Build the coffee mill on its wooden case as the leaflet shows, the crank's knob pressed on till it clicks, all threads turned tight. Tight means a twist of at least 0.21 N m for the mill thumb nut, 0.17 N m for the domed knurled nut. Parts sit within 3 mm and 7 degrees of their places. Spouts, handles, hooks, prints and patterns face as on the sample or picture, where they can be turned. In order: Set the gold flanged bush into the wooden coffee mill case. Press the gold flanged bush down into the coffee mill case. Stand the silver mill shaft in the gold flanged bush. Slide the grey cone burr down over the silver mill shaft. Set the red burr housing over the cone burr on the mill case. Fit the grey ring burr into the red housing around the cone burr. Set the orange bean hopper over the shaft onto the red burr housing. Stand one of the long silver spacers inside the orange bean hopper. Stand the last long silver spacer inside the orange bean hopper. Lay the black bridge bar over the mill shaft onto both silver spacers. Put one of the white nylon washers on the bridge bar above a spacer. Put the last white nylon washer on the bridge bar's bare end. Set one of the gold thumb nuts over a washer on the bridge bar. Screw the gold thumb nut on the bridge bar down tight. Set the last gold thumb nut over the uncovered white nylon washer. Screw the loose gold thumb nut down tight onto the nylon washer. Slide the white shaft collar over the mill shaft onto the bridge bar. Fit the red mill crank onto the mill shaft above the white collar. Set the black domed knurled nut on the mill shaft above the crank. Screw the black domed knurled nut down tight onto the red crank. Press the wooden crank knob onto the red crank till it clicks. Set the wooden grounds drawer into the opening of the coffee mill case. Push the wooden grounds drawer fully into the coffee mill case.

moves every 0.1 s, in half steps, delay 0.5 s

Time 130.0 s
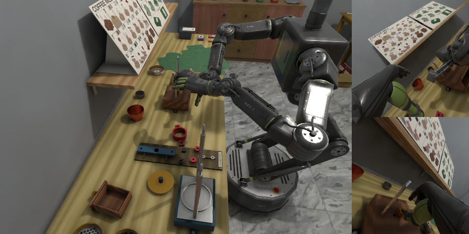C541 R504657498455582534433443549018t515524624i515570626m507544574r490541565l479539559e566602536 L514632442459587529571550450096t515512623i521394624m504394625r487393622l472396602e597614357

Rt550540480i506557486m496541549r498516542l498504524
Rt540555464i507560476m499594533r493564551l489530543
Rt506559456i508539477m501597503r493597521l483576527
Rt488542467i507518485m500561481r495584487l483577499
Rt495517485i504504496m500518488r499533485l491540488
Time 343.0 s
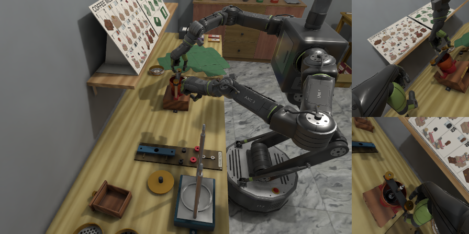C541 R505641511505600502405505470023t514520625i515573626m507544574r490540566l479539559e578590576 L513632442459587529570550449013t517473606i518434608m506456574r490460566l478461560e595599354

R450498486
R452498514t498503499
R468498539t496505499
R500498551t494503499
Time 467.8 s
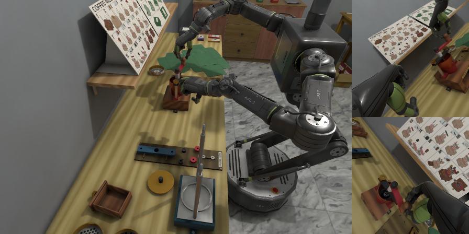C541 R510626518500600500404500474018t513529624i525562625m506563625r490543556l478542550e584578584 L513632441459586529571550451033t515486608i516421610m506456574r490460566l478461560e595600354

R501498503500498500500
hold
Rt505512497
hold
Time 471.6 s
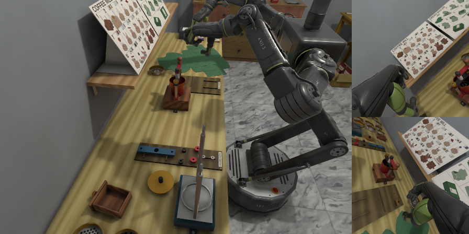C541 R534613570496600497414495449036t515521624i524572625m506572625r490540566l478539560e625585611 L519581443461591516584543465033t515486608i516421610m506456574r490460566l478461560e582583363

L503498499 B500503500
B500513500
B500527499
B500540499
R500492483502500501500 B499549499
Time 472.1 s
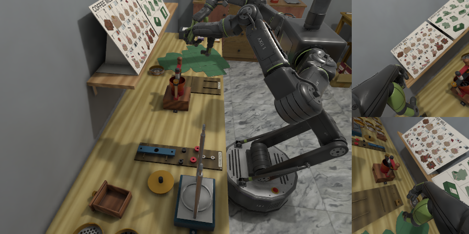C541 R534613570496600497414495449036t515521624i524572625m506572625r490540566l478539560e625585611 L518581442461590516584543465033t515486608i516421610m506456574r490460566l478461560e583583362

B499555499
B500557499
B500555499
B499549499
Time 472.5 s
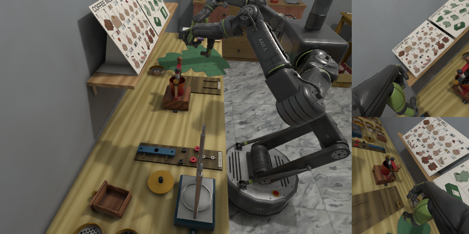C541 R534614564496600497414495449036t515521624i524572625m506572625r490540566l478539560e624585605 L518581436461591516583542465033t515486608i516421610m506456574r490460566l478461560e582583357

R502500505 B499540499
B500527500
B500513500
B501505503
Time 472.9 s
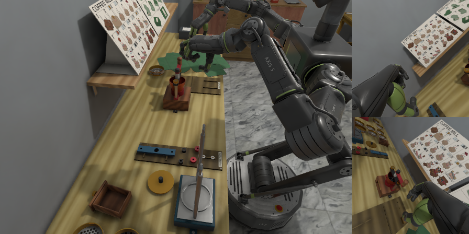C541 R531613538496600498414495449036t515521624i524572625m506572625r490540566l478539560e622585582 L514581410461590517583543465033t515486608i516421610m506456574r490460566l478461560e579583334

L502496511498500499500 B504505512
L502498501 B508512524
B511519536
B514526546
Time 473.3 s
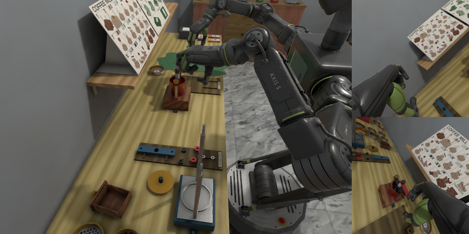C541 R529613522496600498414496450036t515521624i524572625m506572625r490540566l478539560e620585564 L512581394461590517583543465033t515486608i516421610m506456574r490460566l478461560e576583316

B516531556
B518535563
B520538569
B521540573
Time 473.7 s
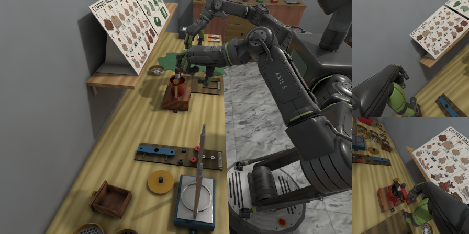C541 R522614516496600496416494446036t515521624i524572625m506572625r490540566l478539560e613585560 L512580388460591514585542469033t515486608i516421610m506456574r490460566l478461560e578583311

B522541575
B522542577
B521541575
B520539570
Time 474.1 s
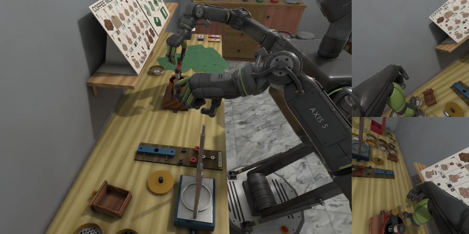C541 R500613478497600496427495431036t515521624i524572625m506572625r490540566l478539560e583585542 L512581350459591507589542485033t515486608i516421610m506456574r490460566l478461560e590583290

B518535564
B516531558
B514527550
B512521540
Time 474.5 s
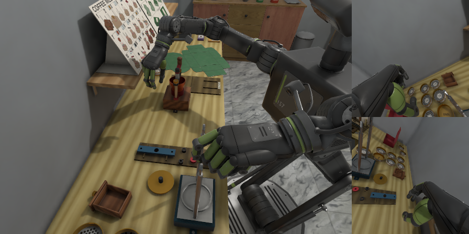C541 R481614427498600496445495416036t515521624i524572625m506572625r490540566l478539560e548585508 L523581305458591497591542506033t515486608i516421610m506456574r490460566l478461560e613583265

B509515528
B506509516
hold
hold
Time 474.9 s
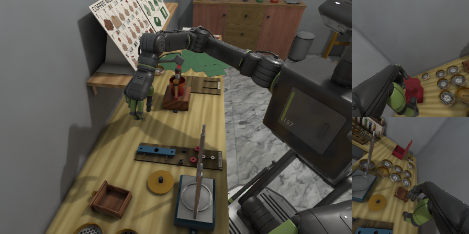C541 R476613382498600496462495407036t515521624i524572625m506572625r490540566l478539560e525585474 L540581271459591490588542523033t515486608i516421610m506456574r490460566l478461560e637583248

hold
hold
hold
hold
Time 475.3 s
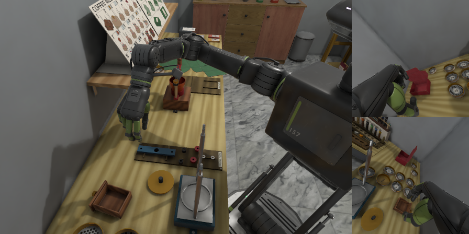C541 R476613364499600496470496405036t515521624i524572625m506572625r490540566l478539560e517585456 L549581258460591487586542530033t515486608i516421610m506456574r490460566l478461560e649583241

hold
hold
hold
hold
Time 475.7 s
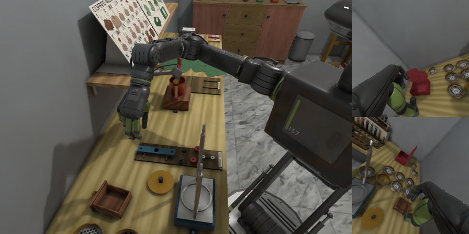C541 R476613365499600495469495405036t515521624i524572625m506572625r490540566l478539560e516585456 L548581259460591486586542529033t515486608i516421610m506456574r490460566l478461560e649583241

R490518498t500505500i500495500m500495500
R477542494
R465564491t500505500i500495500m500495500
R455578490t500501500i499500500m500500501
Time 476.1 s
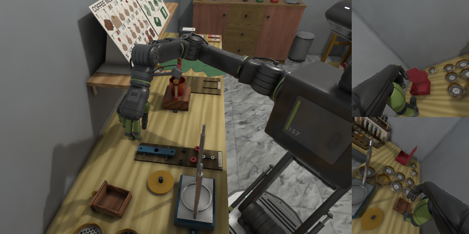C541 R476613365499600495469495405036t515521624i524572625m506572625r490540566l478539560e516585456 L548581259460591486586542529033t515486608i516421610m506456574r490460566l478461560e649583241

R451586488t500505499i500498500m500498500r500500499l501500499
R451588488t500503500i500497500m500497500r499500500l501500500
R452588491t500503499i500498500m500498499e482524468
R451590488t500499500e480528461
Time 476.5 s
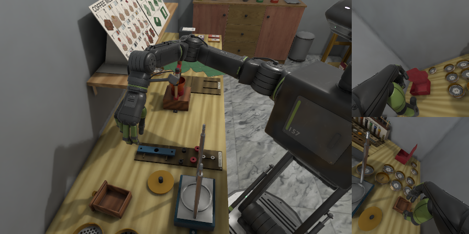C541 R472620364499600495469495405027t515526624i524568625m506568625r490540566l478539560e516586455 L548581259460591486586542529033t515486608i516421610m506456574r490460566l478461560e649583241

R451588488t500503499i500498499m500498499r500500499e480530456
R451588488498498499500t500507498i500496499m500496499r500500497l500500497
R453584489t501510498i500495499m500495499
R457580490t500496501i500503501m500502501r500500501l500500501
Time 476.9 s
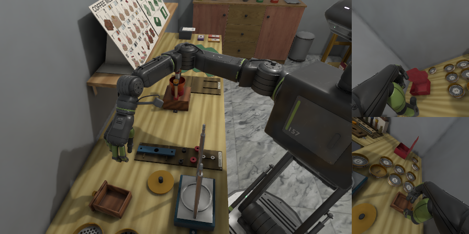C541 R461639361499600496469495405020t515530624i524565625m506565625r490540566l479539559e512592449 L548581259460591486586542529033t515486608i516421610m506456574r490460566l478461560e649583241

R466560494t499493502i500503501m500503501l500500502
R480538497t499493502m500503501
R492516499
hold
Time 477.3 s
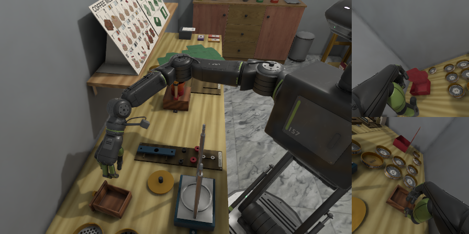C541 R449660359500600495470495405013t515534623i523562624m506562624r490540564l479540558e508599439 L548581259460591486586542529033t515486608i516421610m506456574r490460566l478461560e649583241

hold
hold
hold
hold
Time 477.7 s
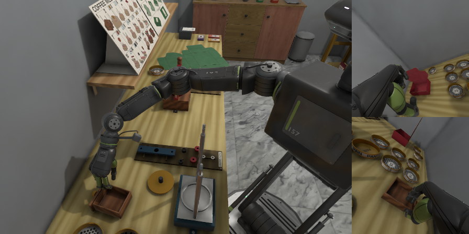C541 R442672357499600495470495405020t515529624i523564625m506564625r490540566l478540559e505607429 L548581259460591486586542529033t515486608i516421610m506456574r490460566l478461560e649583241

R501496498
hold
hold
R502496501
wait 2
R503514499
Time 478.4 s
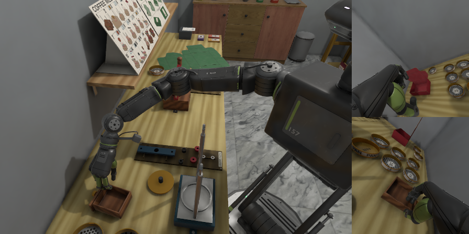C541 R442672357499600495470495405020t515529625i523564625m506564625r490540566l478540559e505608429 L548581259460591486586542529033t515486608i516421610m506456574r490460566l478461560e649583241

R503530497
R503532497
R503526499
R501514503
R502504501
hold
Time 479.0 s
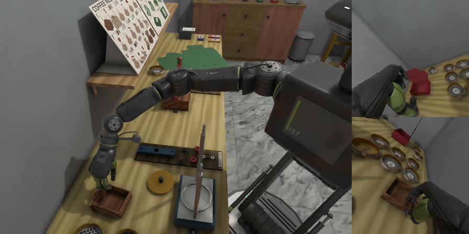C541 R442673357499600495470495405020t515529625i523564625m506564625r490540566l478540559e505608428 L548581259460591486586542529033t515486608i516421610m506456574r490460566l478461560e649583241

Rt500506500i500495500m500496500
hold
Rt500506500i500495500m500495500
Rt500505500i500495500m500495500
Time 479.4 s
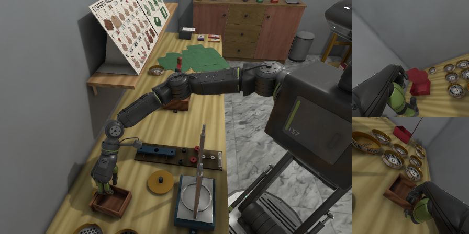C541 R442679356499600495470495405020t515529625i523564625m506564625r490540566l478540559e506612426 L548581259460591486586542529033t515486608i516421610m506456574r490460566l478461560e649583241

Rt500505500i500495500m500495500
Rt500505500i500495500m500495500
Rt500506500i500495500m500495500
Rt500503499i500498499m500499499
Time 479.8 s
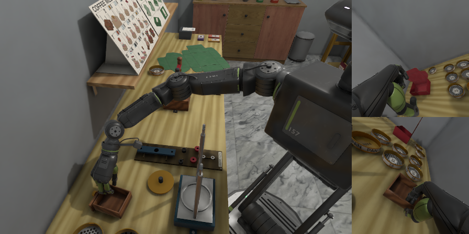C541 R442679356499600495470495405013t515533625i524561625m506561625r490540566l478540559e506612426 L548581259460591486586542529033t515486608i516421610m506456574r490460566l478461560e649583241

Rt501509496i499496498m500497498r500501499l501500499
Rt502516494i498493497m499494497r500500497l501500497
Rt502519492i498491496m499492496
Rt502518493r500500497l501500497
